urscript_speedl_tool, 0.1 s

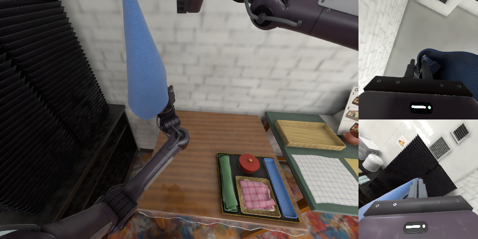R -78 -11 370, -100 0 -7, -4 -82 58, 2. L -83 197 410, -22 -97 10, -41 0 -91, 18. Base. Head 6 44. Camera 1453, 0 70 72, 100 0 0

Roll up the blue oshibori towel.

speedl(in_tool([0.000, 0.000, 0.000, 0.00, 0.00, 0.00]), a=5) # right
rq_move(248) # right
speedl(in_tool([-0.003, -0.017, 0.010, 0.00, 0.00, 0.00]), a=5) # left
rq_move(227) # left
set_base([0.000, 0.000, 0.00])
set_head([0.00, 0.00])
